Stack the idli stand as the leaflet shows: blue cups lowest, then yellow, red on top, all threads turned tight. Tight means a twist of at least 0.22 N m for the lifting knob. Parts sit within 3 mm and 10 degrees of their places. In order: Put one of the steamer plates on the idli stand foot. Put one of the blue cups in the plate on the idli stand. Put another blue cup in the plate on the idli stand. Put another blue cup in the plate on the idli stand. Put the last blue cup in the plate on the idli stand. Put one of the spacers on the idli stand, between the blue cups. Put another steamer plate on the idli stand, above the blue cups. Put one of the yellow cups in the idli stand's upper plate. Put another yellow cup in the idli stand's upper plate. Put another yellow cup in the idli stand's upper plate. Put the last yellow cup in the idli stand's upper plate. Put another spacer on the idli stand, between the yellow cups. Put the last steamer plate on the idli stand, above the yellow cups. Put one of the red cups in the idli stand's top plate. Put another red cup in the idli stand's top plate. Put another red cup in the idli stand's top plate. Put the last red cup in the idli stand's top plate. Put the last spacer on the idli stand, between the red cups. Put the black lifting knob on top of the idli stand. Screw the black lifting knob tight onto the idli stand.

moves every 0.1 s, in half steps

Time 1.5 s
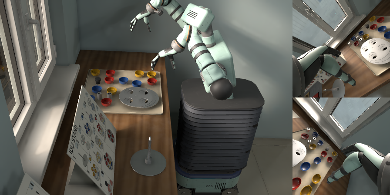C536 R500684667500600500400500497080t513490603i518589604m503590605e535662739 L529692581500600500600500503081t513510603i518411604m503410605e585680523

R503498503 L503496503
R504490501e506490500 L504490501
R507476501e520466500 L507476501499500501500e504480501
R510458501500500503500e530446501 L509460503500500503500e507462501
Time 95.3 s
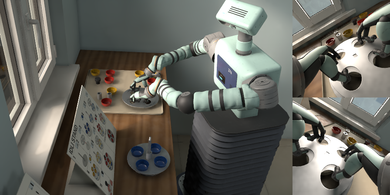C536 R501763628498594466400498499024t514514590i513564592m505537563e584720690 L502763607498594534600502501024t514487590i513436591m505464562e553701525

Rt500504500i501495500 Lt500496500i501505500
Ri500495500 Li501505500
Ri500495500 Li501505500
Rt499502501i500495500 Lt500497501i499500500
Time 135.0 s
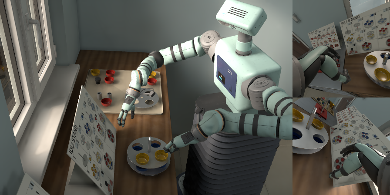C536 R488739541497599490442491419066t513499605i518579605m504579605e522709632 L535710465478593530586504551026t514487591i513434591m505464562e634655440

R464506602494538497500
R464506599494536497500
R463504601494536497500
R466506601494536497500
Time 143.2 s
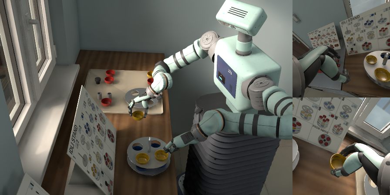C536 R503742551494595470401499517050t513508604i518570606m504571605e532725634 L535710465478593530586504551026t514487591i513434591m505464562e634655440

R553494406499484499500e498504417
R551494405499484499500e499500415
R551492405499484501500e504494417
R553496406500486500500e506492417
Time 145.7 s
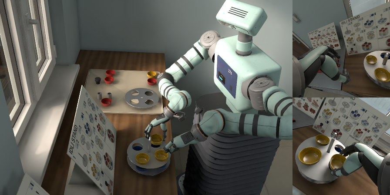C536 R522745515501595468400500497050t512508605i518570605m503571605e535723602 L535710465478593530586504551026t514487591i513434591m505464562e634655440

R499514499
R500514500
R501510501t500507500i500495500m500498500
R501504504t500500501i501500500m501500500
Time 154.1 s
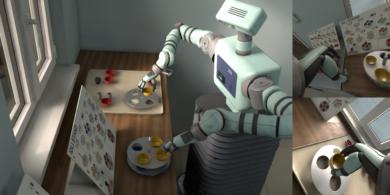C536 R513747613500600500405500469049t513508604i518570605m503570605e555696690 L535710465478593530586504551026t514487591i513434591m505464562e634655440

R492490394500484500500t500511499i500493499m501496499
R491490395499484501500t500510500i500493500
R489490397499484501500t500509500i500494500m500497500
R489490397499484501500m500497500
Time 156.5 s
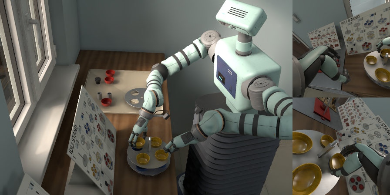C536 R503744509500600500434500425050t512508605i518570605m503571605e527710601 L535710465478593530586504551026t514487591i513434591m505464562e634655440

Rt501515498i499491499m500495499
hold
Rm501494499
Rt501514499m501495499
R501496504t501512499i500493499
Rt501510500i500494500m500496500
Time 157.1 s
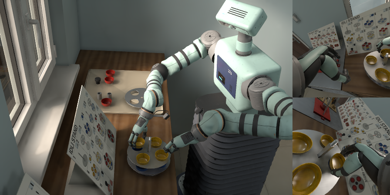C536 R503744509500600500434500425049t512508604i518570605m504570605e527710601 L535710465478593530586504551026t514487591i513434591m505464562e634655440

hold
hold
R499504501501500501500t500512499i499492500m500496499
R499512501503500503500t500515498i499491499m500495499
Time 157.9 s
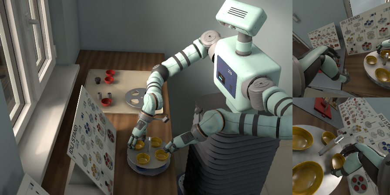C536 R502748509499600501434500425049t512508604i518570605m503571605e527712600 L535710465478593530586504551026t514487591i513434591m505464562e634655440

Rt500498500i500501500m500501500
Rt500498500i500502500m500502500
R503496503t500498500i500503500m500503500
R503494503t500495500i500506500m500505500
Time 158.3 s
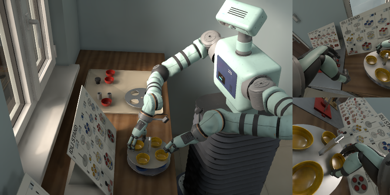C536 R502748509499600501434500425053t512506605i518572605m503572605e527712600 L535710465478593530586504551026t514487591i513434591m505464562e634655440

R503480503i500505500
R500466506499502501500t501503500i500496500m500497500
R495464523496510501500t501511500i500488500m500489500
R486470545493520499500m500488500
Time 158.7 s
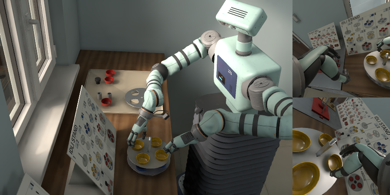C536 R502743511498600500432499427053t513506605i518571605m503572605e526711602 L535710465478593530586504551026t514487591i513434591m505464562e634655440

R475484574491526497500t500502500i500499500m500499500e489508562
R467496594489528497500t500506499i500497499m500498499e491514584
R464502602487530499500t500502500i500498500m500498500
R464506605489532497500t500504500
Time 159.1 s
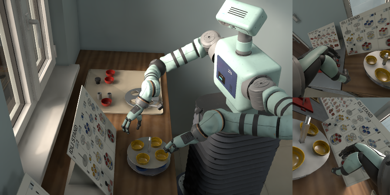C536 R495742529499600491418494443040t513513604i518565605m503567605e524714619 L535710465478593530586504551026t514487591i513434591m505464562e634655440

R464506605489534497500t500503500i500498500m500498500
R466508604486536497500t500509499i500494499m500497499
R466508604486536497500t500502500i500498500m500499500
R466508604487534499500t500499500i500501500
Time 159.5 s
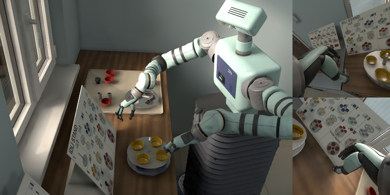C536 R486744551498598481406492468030t513519604i518561605m503563605e528719638 L535710465478593530586504551026t514487591i513434591m505464562e634655440

R464506605487534499500
R466508604489536497500
R466508604489536497500e527498563
R464506602487536499500t500499500e529494562
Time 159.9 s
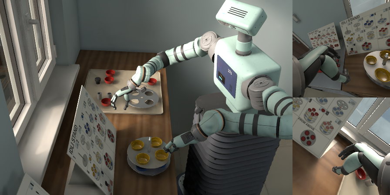C536 R478746573493596473400492495035t513516604i518564605m503564605e534720654 L535710465478593530586504551026t514487591i513434591m505464562e634655440

R466506601487534499500
R467508602487534499500
R467508602487536499500
R466506601487536499500
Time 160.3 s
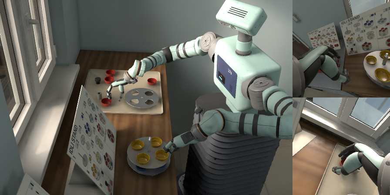C536 R469748595487593466403494522035t513515604i518564605m503564605e542719666 L535710465478593530586504551026t514487591i513434591m505464562e634655440

R466508601487532499500
R468512598490528499500
R474518578490526499500e516494521
R484520554492524500500
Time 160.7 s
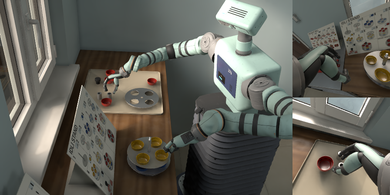C536 R462750613481590461409498541035t513515604i518564605m503564605e547717673 L535710465478593530586504551026t514487591i513434591m505464562e634655440

R493512527497514500500
R499502507
hold
R503496500
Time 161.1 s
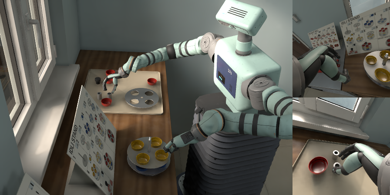C536 R460753618478589461413500549035t513515604i518564605m503564605e547718673 L535710465478593530586504551026t514487591i513434591m505464562e634655440

hold
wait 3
R501496499
hold
R501496499
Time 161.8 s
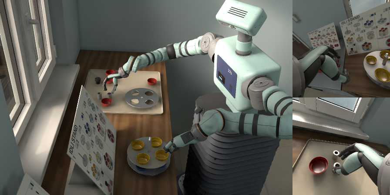C536 R460753618478589461413500549035t513515604i518564605m503564605e547718673 L535710465478593530586504551026t514487591i513434591m505464562e634655440

hold
hold
hold
R504512501499500501500
R504526501497500500500
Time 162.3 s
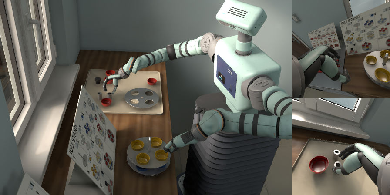C536 R460755618478589460413500549035t513515604i518564605m503564605e548718673 L535710465478593530586504551026t514487591i513434591m505464562e634655440

R504528501
R504524501t500502500i500498500m500497500
R501516501t500508500i500492500m500492500
Rt500511500i500489500m500489500
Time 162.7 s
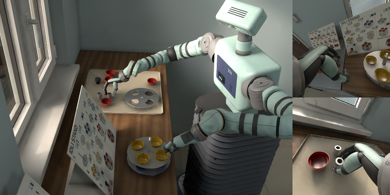C536 R460760618478589460413501549031t513517604i518562605m503561605e549721672 L535710465478593530586504551026t514487591i513434591m505464562e634655440

Rt500503500i500499500m500499500
Rt500507499i500497499m500498499
Rt500508498i500497499m500498499
Rt501509498i500494499m500496499
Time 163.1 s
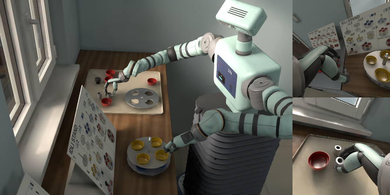C536 R460760618478589460413500549019t513524604i518556605m503557605e549721672 L535710465478593530586504551026t514487591i513434591m505464562e634655440

hold
Rm501496499
R501494501t500505499i499497499
R503486500
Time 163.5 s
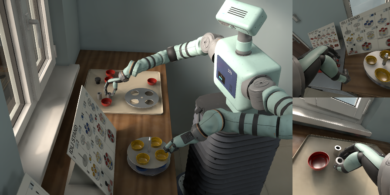C536 R460760618478589460413500549019t513524604i518556605m504556605e549721672 L535710465478593530586504551026t514487591i513434591m505464562e634655440

R507468493m500497499
R511450480500498500500t500506498
R521444456501490501500
R532446430503480500500
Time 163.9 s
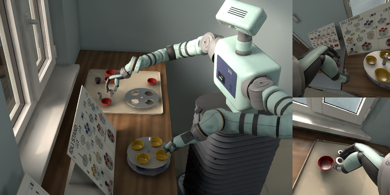C536 R464750611480589460410499544019t513524604i517556605m503556605e547719672 L535710465478593530586504551026t514487591i513434591m505464562e634655440

R537454416503478500500
R540462411501480499500t500508498i500496499e474500472
R542468409501480499500t500507499e471500466
R543468408501478499500
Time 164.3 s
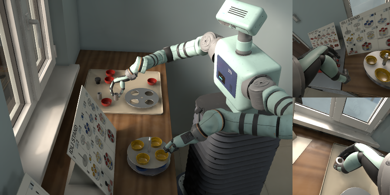C536 R473742591486590459404499529019t513524604i517556605m503556605e542719666 L535710465478593530586504551026t514487591i513434591m505464562e634655440

R543468408500478500500t500506499
R542468409501478501500t500508498
R542470409503478500500t500509498i500495499m500496499
R542470409501478499500
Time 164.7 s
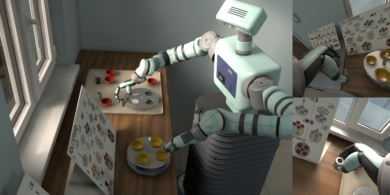C536 R483736571493591459401498513019t513524604i518555605m503556605e535720655 L535710465478593530586504551026t514487591i513434591m505464562e634655440

R542468409501478499500t500510498i500494499
R543468411501478499500
R543468411500478500500
R542468409500478500500e471484430
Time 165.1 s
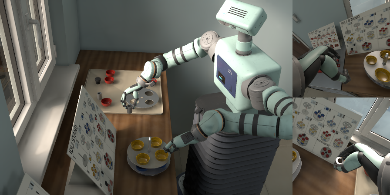C536 R492730551500591459400499496018t513524605i518555605m503556605e529720640 L535710465478593530586504551026t514487591i513434591m505464562e634655440

R542468409503478500500
R542468409503478500500
R543468411500478500500
R543468411500480500500
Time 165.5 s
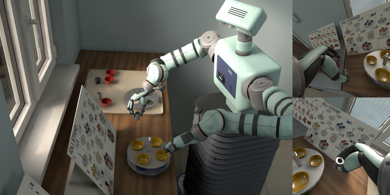C536 R502724530507592462402499480018t513525605i518555605m503556605e525715622 L535710465478593530586504551026t514487591i513434591m505464562e634655440

R543468411500480500500
R543470411500478500500
R542476412500478500500
R539484415500480500500
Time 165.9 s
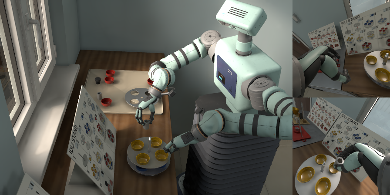C536 R512719510513593465406500465018t513525605i518555605m503556605e525709605 L535710465478593530586504551026t514487591i513434591m505464562e634655440

R531504438500486500500e504476453
R519518463500490500500e498478482
R507514487e497490494
Re499498501
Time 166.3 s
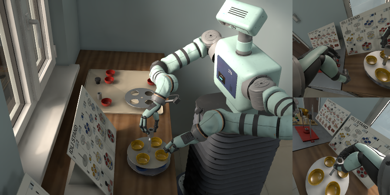C536 R515722502515593467409500459018t513525605i518555605m503556605e525705598 L535711465478593530586504551026t514487591i513434591m505464562e634655440

Rt501508498i500495499
Rt500506498i500497499
R501498501
hold
Rm500497499
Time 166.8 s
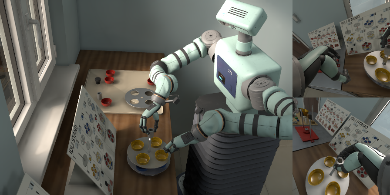C536 R515722502515593466409500459019t513524604i518555605m503556605e525705598 L535710465478593530586504551026t514487591i513434591m505464562e634655440

hold
hold
hold
R503496506
hold
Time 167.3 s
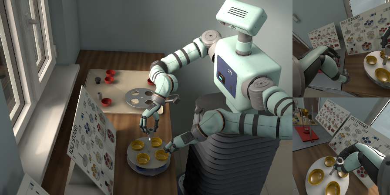C536 R515722503515593466409500459019t513524604i518555605m503556605e525705598 L535710465478593530586504551026t514487591i513434591m505464562e634655440

hold
hold
R501506504497500500500
R501516504494500500500
R500522503
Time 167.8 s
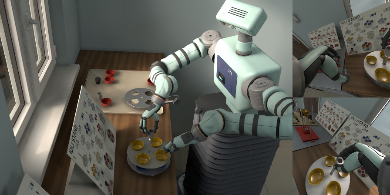C536 R515724503515592464409499459019t513524604i518555605m503556605e526707600 L535710465478593530586504551026t514487591i513434591m505464562e634655440

R500524503
R500526503
R501530504
R503542503
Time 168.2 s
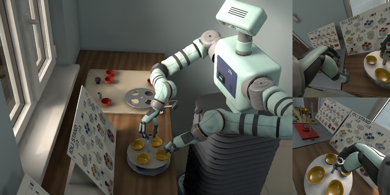C536 R515730503515592464409499459018t513524604i518555605m503556605e527711601 L535710465478593530586504551026t514487591i513434591m505464562e634655440

R501552501
R501550504
R501542504t500508498i499495499m501496498
R501530504t500506498i499496499
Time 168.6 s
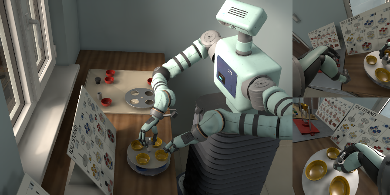C536 R515741503515592464409499459018t513525604i518555605m503556605e529716602 L535710465478593530586504551026t514487591i513434591m505464562e634655440

R501518504t500505499m500497499
R501508504t500502500i500499500m500499500
Rt499499500i500501500m499501500
R501498504t499499500i500501500m500502500
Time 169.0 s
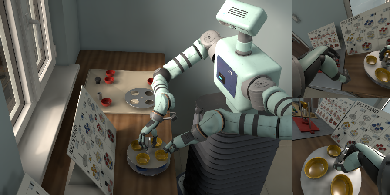C536 R515745503515592464409499459019t514524604i518556605m503556605e530718603 L535710465478593530586504551026t514487591i513434591m505464562e634655440

Rt499498500i500502500m500502500
Rt500497500i500502500m500503500
R501492501t500495500i500505500m500505500
R501474501t500495500m500504500
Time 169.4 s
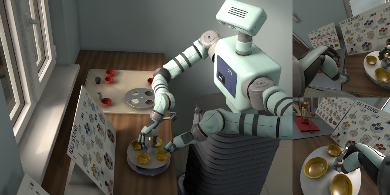C536 R515744503515592464409499459026t513521604i518559605m503560605e530717603 L535710465478593530586504551026t514487591i513434591m505464562e634655440

R500456506t500496500i500503500
R490454530e482480521
R481460554t500498500e478484545
R478464562
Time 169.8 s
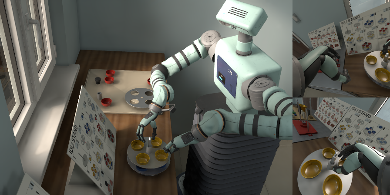C536 R513736509515592464409499459032t513517604i518562605m503562605e527714608 L535710465478593530586504551026t514487591i513434591m505464562e634655440

R479468558
R488478535
hold
hold
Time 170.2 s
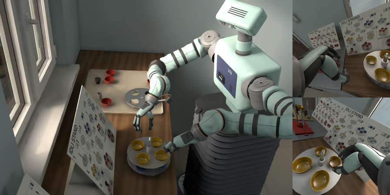C536 R509732516515592464409499459033t513517604i518562605m503562605e525713614 L535710465478593530586504551026t514487591i513434591m505464562e634655440

R501498501
hold
Rt500497501i499504501m501496498
Rt500489502i498513502m501486490
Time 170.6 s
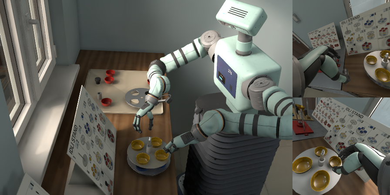C536 R509732516515592464409499459033t513517604i518562605m503562605e525713614 L535710465478593530586504551026t514487591i513434591m505464562e634655440

Rt500480500i496520500m502475473
Rt500477498i496521498m501479465
Rt500482498i497515497m501488468
Ri498508498m501498482
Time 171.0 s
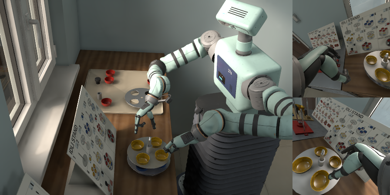C536 R509732516515592464409499459055t513494604i514586605m505537571e525713614 L535710465478593530586504551026t514487591i513434591m505464562e634655440

Ri499503499m500499492
Rm500500497
hold
Ri501500500m500500503
Ri502500500m499504518
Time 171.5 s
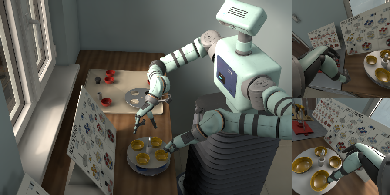C536 R509732516515592464409499459060t513490603i513588604m505537564e525713614 L535710465478593530586504551026t514487591i513434591m505464562e634655440

Ri504501500m499522536
Ri504501500m499544539
Ri502500500m500545526
Ri501499500m499532508
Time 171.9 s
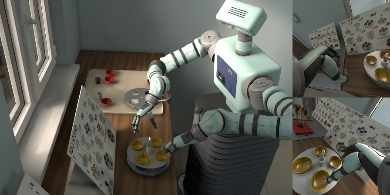C536 R509732516515592464409499459080t513490603i517589604m504577606e525713614 L535710465478593530586504551026t514487591i513434591m505464562e634655440

Rm499518500
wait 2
Rm500502500
hold
Rt500503501i500499501m500499500
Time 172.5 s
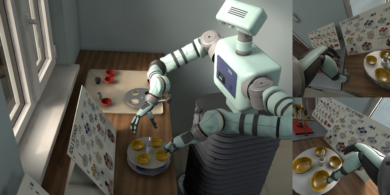C536 R509732516515592464409499459080t513490603i518589604m503589605e525713614 L535710465478593530586504551026t514487591i513434591m505464562e634655440

R496494490503496503500t500509501i500490501m500494500
R484490470509490506500i500491501m500489500
R487496456516484510500m500495500
R500504452518480513500t500503500i500498500m500495500
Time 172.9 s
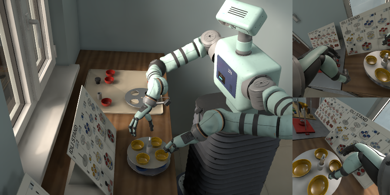C536 R507731510514595471412499452069t513498604i517580605m503581605e524709607 L535710465478593530586504551026t514487591i513434591m505464562e634655440

R528510452521476515500t500503500i500497500m500499500
R562512451523476517500t500508501i500494501m500497500
R580514455521476515500t500502500i500499500m500499500
R585520462521476515500t500499500i500501500m500499500
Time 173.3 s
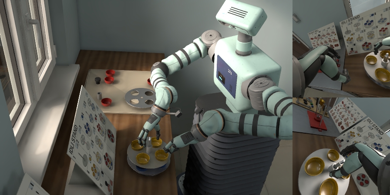C536 R518735500506599489422498437061t513503605i517576606m503579605e527705594 L535710465478593530586504551026t514487591i513434591m505464562e634655440

R569528473518480513500
R544534484510488507500i500502500
R521526493506494503500
hold
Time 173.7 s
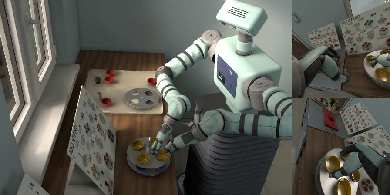C536 R528742496500600500429500429066t513500605i518579605m503579605e532706587 L535710465478593530586504551026t514487591i513434591m505464562e634655440

R503498503
hold
hold
R501510501
